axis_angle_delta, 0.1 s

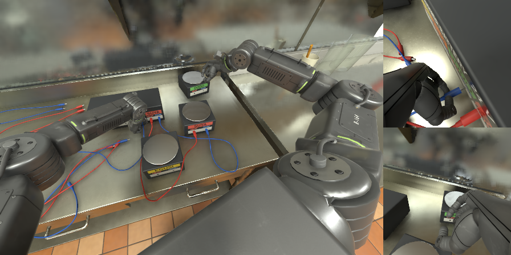R 560 -356 212, 21 50 -84, 94 -34 3, 10, tips 15 24 90, 15 56 91, 6 37 63, -8 34 55, -18 33 50. L 612 -55 25, 23 -51 -83, -20 -86 47, 0, tips 14 -29 90, 15 -47 92, 6 -37 53, -9 -36 47, -19 -35 43. Base. Head -30 51. Camera 119 -40 550, 54 -32 -78, -51 -86 0

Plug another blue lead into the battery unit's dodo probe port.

right position: 0.1 0.0 0.0; gripper: 1.0; thumb: 0.0 0.0 0.0; index: 0.0 0.1 0.0; middle: 0.0 0.0 0.0; ring: 0.0 0.0 -0.1; little: 0.0 0.0 0.1
left position: 0.6 -0.3 0.0; gripper: 0.0; thumb: 0.4 -2.2 -1.4; index: 0.5 2.0 -1.6; middle: 0.0 0.0 0.0; ring: 0.0 0.0 0.0; little: 0.1 0.0 0.1
base: 0.0 0.0 0.0
